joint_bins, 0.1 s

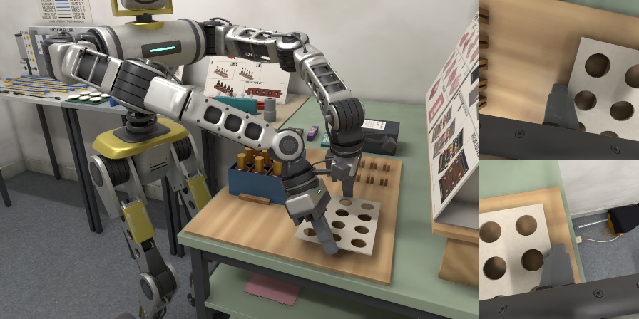R joints 87 0 -121 44 -96 44 -148, 670 -36 36, 52 4 -85, 36 -91 18, 0. L joints 88 8 -116 43 -82 77 -123, 592 157 37, 1 20 -98, 37 -91 -18, 0. Torso joints 392. Base. Camera 960 -537 478, -66 62 -42, 69 72 -3

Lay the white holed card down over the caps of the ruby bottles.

133 130 129 133 129 131 128 1 132 130 129 132 129 132 129 1 128 128 128 128
